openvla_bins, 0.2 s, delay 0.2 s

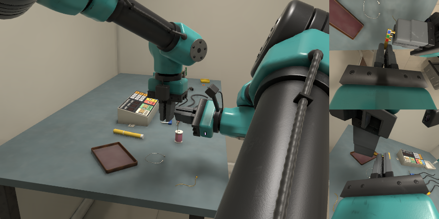R 44 13 759, -93 -15 34, 33 -77 55, 4. L 7 16 722, -2 94 34, 93 15 -34, 6. Camera 437, 4 -94 -34

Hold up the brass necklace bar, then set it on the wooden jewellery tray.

128 128 128 52 115 156 13 128 128 128 128 128 128 1
